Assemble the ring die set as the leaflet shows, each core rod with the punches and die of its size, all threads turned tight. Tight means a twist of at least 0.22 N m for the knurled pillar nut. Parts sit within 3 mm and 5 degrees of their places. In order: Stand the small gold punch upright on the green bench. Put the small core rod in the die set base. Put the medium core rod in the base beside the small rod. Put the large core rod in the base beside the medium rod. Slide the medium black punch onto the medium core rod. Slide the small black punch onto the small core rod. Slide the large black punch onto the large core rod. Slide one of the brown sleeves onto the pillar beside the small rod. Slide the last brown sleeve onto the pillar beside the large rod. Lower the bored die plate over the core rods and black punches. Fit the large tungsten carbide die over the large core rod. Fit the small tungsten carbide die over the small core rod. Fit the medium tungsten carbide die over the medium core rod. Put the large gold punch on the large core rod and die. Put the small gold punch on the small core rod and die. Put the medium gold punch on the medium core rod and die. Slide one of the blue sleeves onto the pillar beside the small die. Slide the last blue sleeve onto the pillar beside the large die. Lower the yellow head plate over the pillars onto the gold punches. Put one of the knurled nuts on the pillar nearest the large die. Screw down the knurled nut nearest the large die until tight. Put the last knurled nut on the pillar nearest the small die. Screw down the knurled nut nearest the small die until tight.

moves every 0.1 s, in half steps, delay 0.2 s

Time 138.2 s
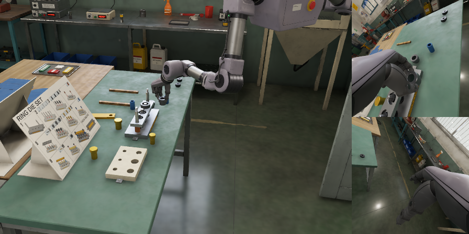C528 R627617771500600499441501581096t515488623i526605624m505606625r484606622l460602603e710575707 L481682645500600500559500420033t515478624i523430625m505429625r488459557l472461551e549624565

L444478410
L439484417
L435490429
L435496446
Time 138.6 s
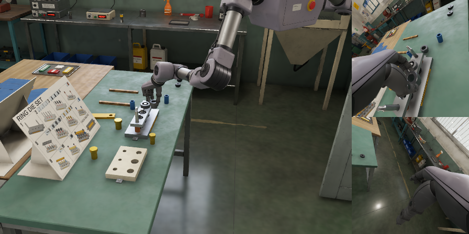C528 R627617771500600499441501581096t515488623i526605624m505606625r484606622l460602603e710575707 L470677623500600500559500419033t515478624i523430625m505430625r488458556l472460551e533609543

L441504468
L454506486
L473504498
hold
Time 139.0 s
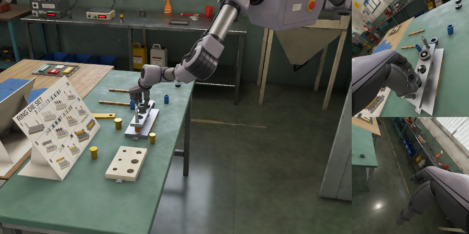C528 R626617771500600499441501581096t515488623i526605624m505606625r484606622l460602603e710575707 L458677614500600500559500419033t515478624i523430625m505429625r488458556l472460551e519596536

hold
hold
L499498499
hold
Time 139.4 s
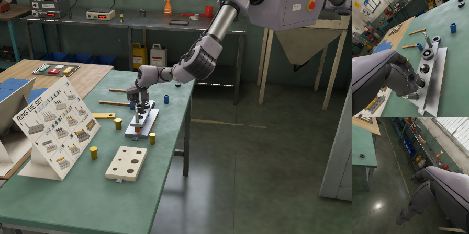C528 R627617771500600499441501581096t515488623i526605624m505606625r484606622l460602603e710575707 L455677613500600500559500420033t515478624i523430625m505430625r488458556l472460551e518596537

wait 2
L499506501500500503500
L499516501499500504500
L500526503
L501530501
